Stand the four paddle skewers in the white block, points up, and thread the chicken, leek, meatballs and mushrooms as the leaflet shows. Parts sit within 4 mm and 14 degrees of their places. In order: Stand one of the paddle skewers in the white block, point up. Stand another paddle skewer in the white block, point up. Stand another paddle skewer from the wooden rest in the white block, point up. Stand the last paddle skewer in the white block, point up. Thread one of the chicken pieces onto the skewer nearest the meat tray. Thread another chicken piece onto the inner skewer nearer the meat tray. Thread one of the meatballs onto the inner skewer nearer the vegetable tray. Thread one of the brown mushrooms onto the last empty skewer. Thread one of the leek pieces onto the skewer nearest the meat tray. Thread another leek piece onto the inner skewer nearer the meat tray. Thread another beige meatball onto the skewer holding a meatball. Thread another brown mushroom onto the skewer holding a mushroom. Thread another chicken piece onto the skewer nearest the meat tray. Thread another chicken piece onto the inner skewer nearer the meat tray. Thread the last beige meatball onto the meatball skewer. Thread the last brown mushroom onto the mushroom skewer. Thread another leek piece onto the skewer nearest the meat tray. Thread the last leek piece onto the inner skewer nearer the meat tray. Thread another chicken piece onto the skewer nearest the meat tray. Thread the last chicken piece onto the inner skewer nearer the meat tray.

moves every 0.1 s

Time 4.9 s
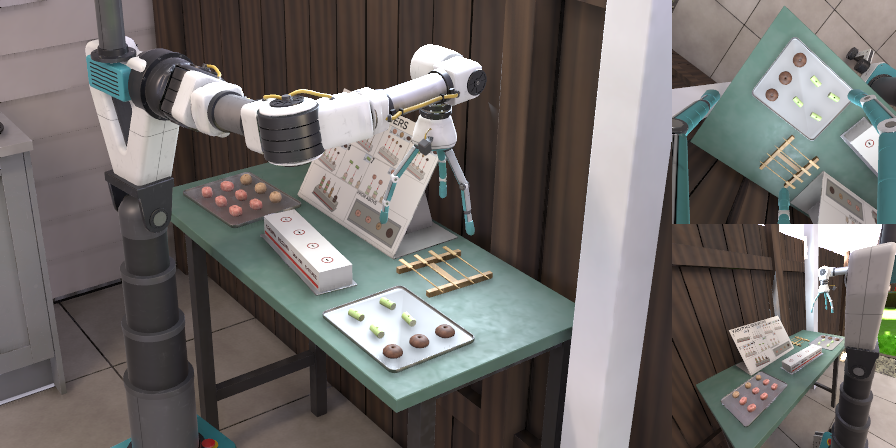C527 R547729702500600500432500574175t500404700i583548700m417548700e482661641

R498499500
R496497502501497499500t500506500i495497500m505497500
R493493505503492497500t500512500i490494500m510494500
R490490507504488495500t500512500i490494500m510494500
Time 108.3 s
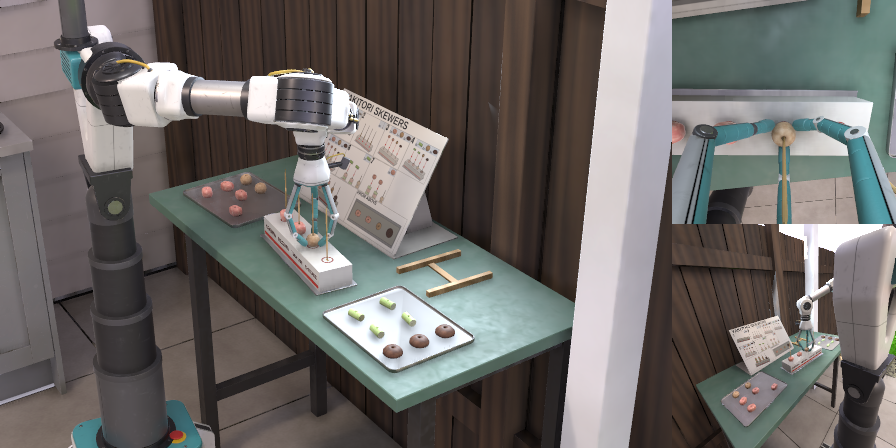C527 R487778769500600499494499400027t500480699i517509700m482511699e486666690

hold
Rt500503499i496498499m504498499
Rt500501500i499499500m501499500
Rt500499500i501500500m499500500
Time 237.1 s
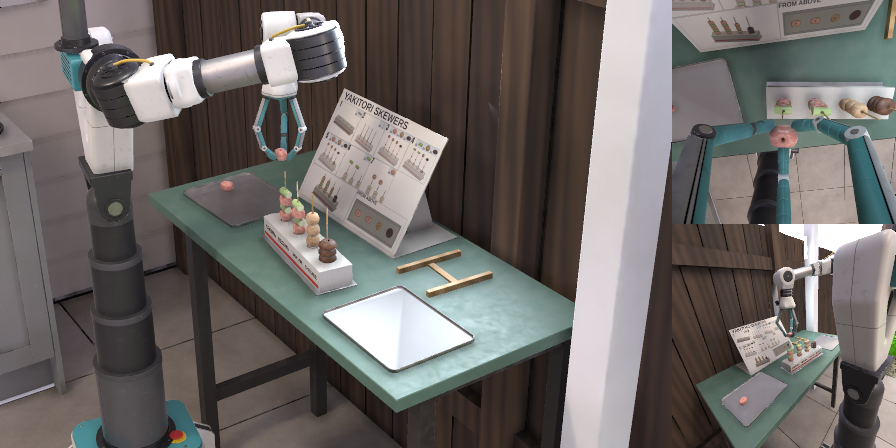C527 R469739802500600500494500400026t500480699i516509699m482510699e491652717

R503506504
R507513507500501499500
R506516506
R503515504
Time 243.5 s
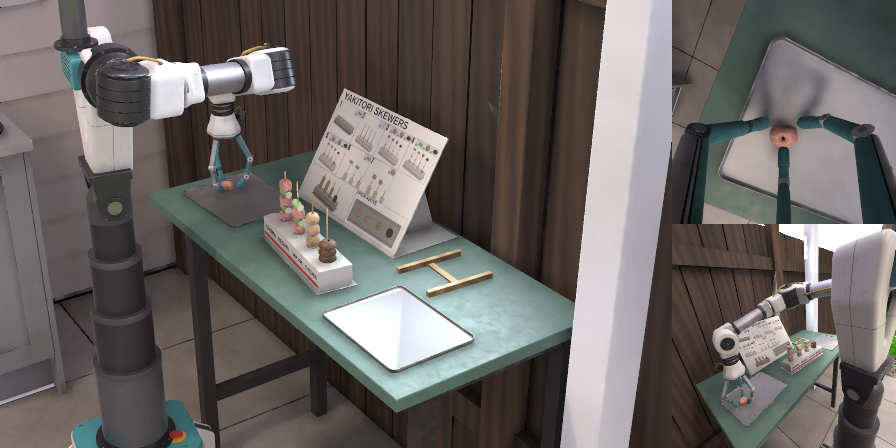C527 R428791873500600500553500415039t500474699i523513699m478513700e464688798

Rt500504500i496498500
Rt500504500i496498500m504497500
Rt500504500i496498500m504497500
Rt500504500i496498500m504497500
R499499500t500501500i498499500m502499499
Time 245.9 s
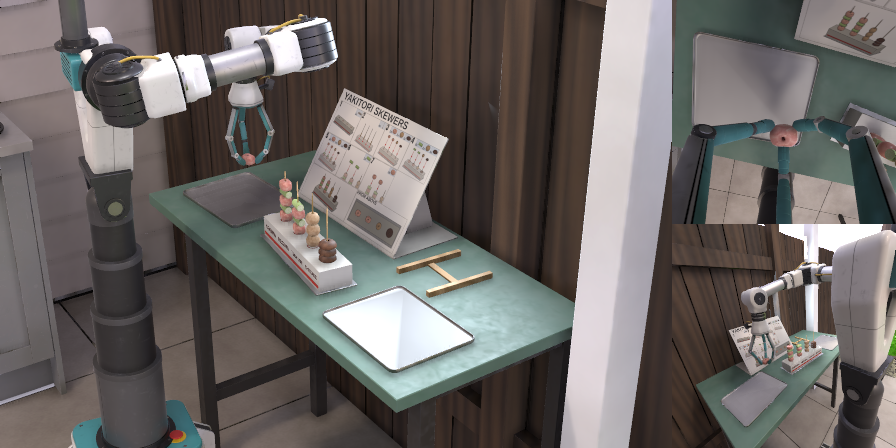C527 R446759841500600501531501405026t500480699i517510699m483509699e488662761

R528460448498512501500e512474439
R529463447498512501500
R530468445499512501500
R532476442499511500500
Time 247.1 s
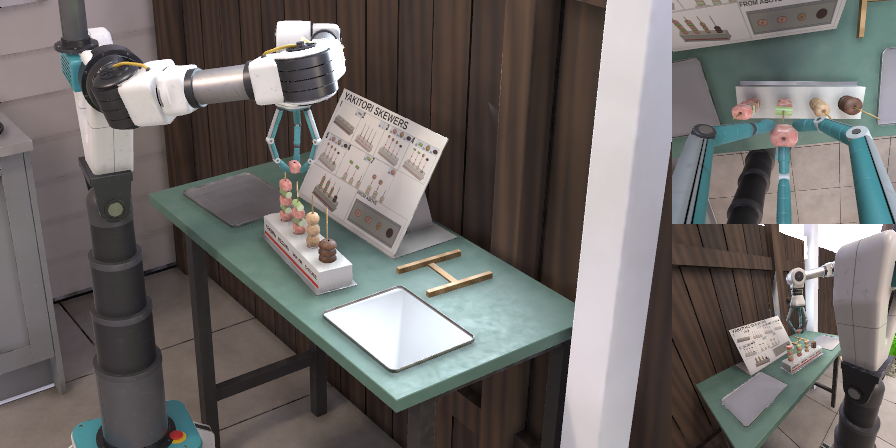C527 R478740785499600501494501400026t500480699i517510699m483510700e487656697

R498499502499500499500
hold
hold
hold
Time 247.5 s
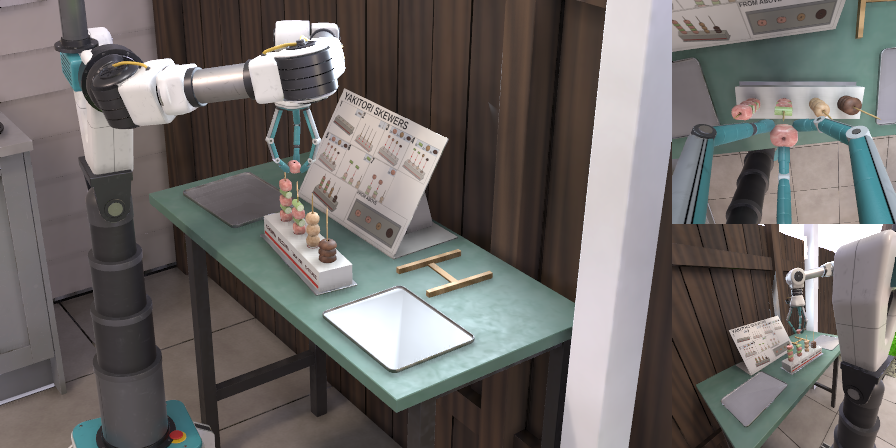C527 R478740785500600500494500400026t500480699i517510699m483510700e487655698

hold
R499499501
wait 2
R501507503500501500500
R503515505500502500500
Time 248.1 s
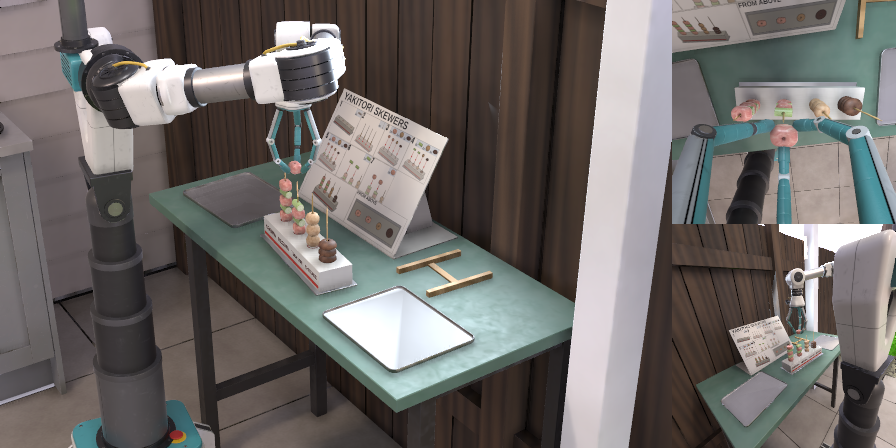C527 R478740785500600500493500400026t500480699i517510699m483510700e487656698

R503519505
R501520503
R499526501e502510501
R498533500
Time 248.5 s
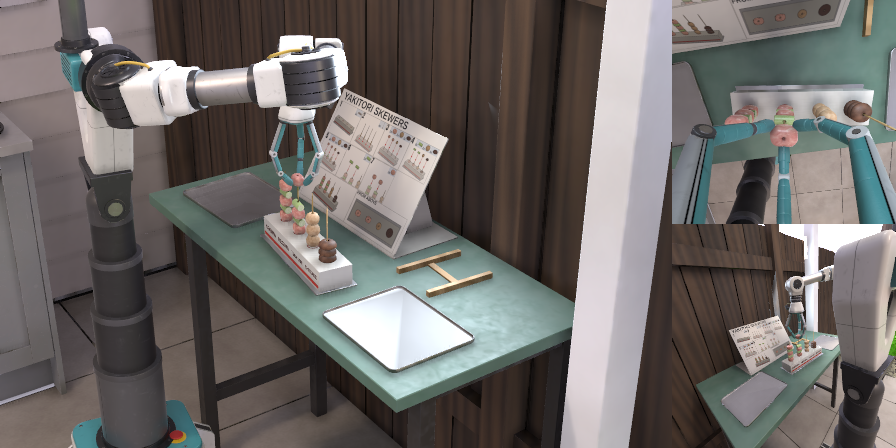C527 R479748786500600500492500400026t500480699i517510699m483510700e488659700

R498532500
R499525501
R499514500
R499506500500501499500
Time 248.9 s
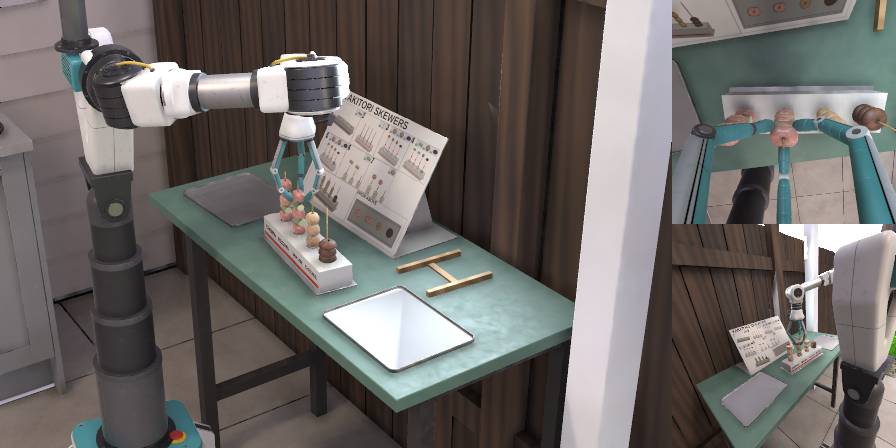C527 R479758786500600500492500400026t500480699i517510699m483510700e490663701

hold
R498499501
hold
Rt500504499i495497498m506496498
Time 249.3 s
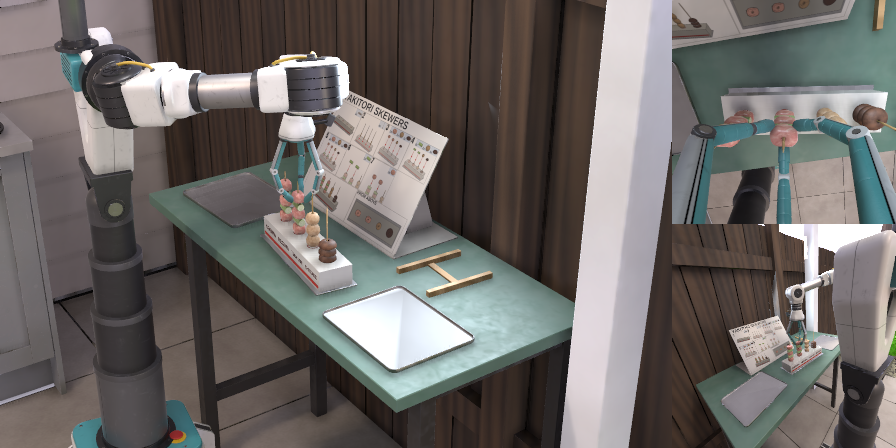C527 R479759786500600500491500400026t500480699i517510699m483510700e490663702

Rt500501500i498499500m502499500
Rt500499500i501500500m499500500
Rt500499500i501501500m499501500
Rt500498500i502501500m498501500
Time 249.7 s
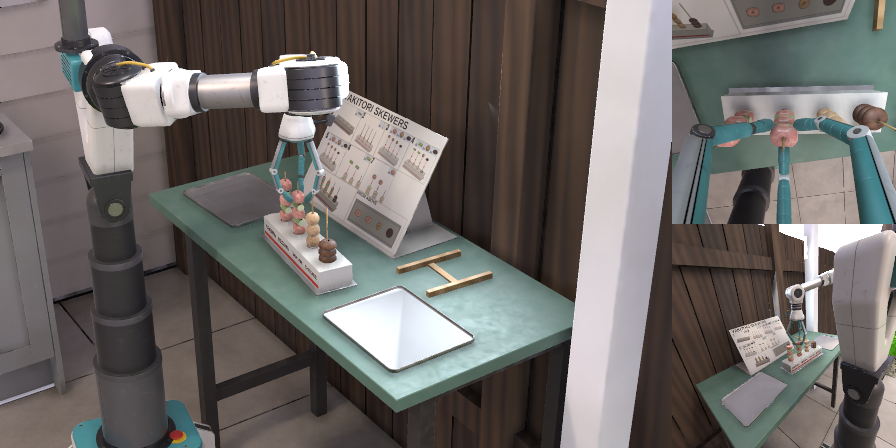C527 R479759786500600500491500400029t500478699i518510699m482511700e490663702

Rt500498500i502501500
Rt500496500i504502500m496502500
hold
hold
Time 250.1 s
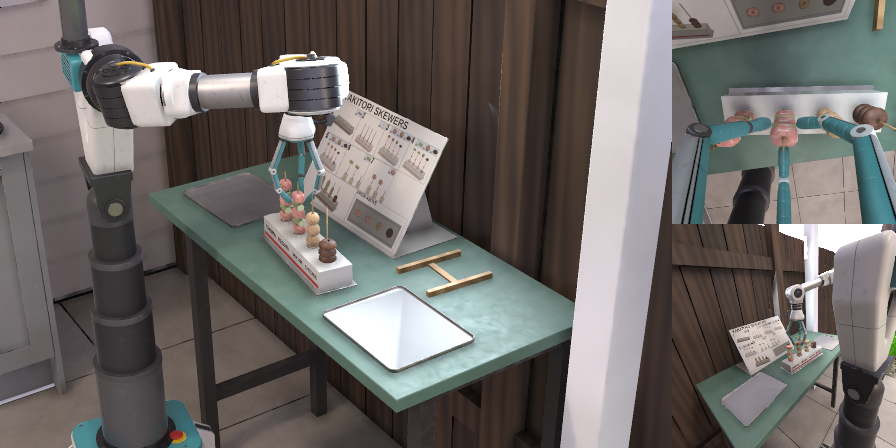C527 R479759786500600500491500400038t500474699i522513699m478513700e490663702

Ri501501500
R499497500
R499485500
R498471501
R497455501
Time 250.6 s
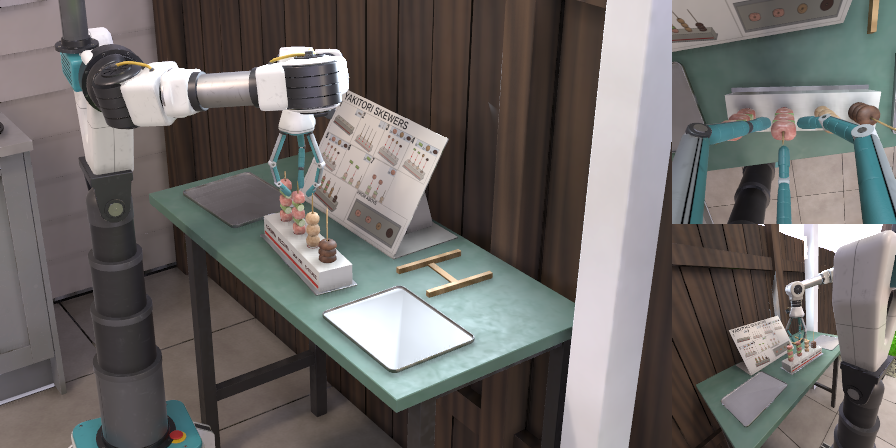C527 R479754786500600500491500400039t500474699i522513700m478513700e489662701

R495445499t500497500i502501500m498501499e492476490
R489441496500499500500t500492500i507504500m493504499e490474488
R482443492499498501500t500487500i512506500m488507500e489474486
R480452491499498501500t500484500i514508500m485508500
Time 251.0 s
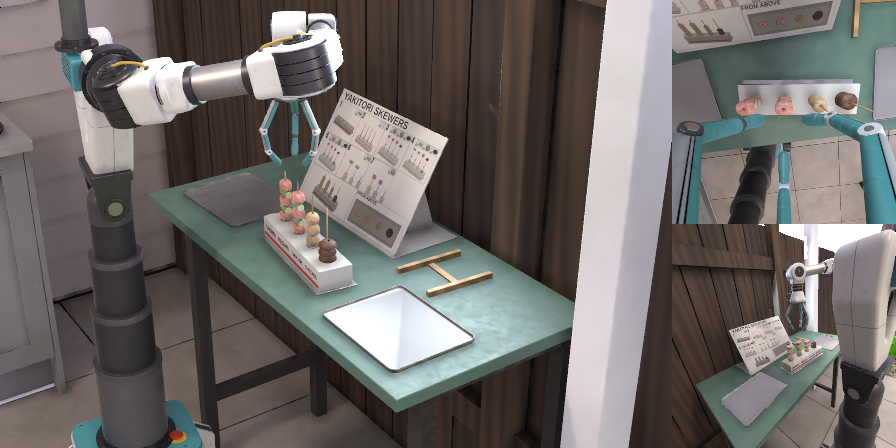C527 R475732784500600500492500400061t500463699i532518700m468518699e486652697

R483462492499498500500t500488500i511506500m489506500
R489477496
hold
hold
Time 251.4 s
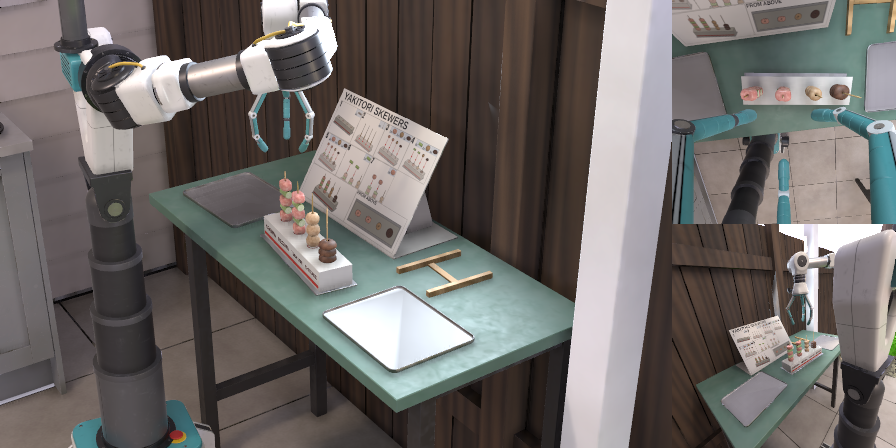C527 R472725782500600500494500400079t500454699i540523700m460523699e484648695

hold
hold
hold
R498499501
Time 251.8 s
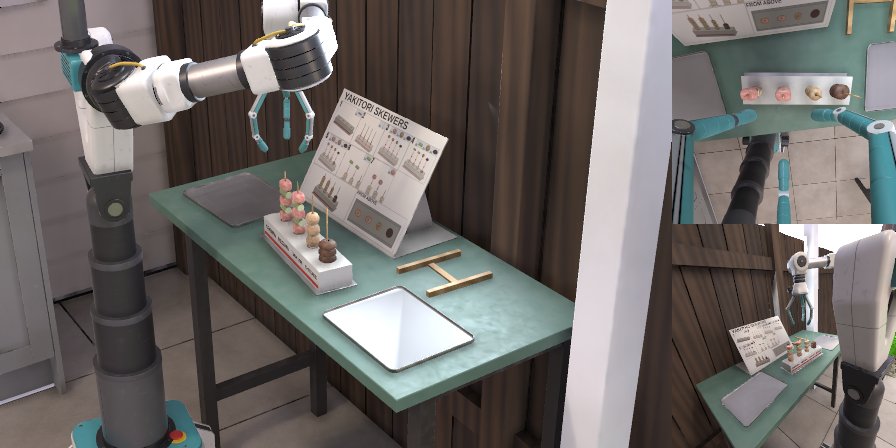C527 R472725782500600500494500400079t500454699i540523700m460523699e484648696

hold
hold
R498499501
hold
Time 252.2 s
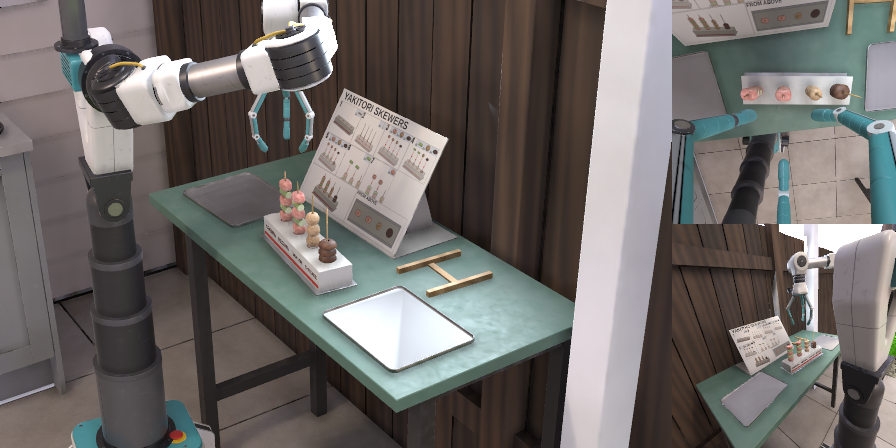C527 R472725783500600499494499400079t500454699i540523700m460523699e484648696

hold
R498499501
done
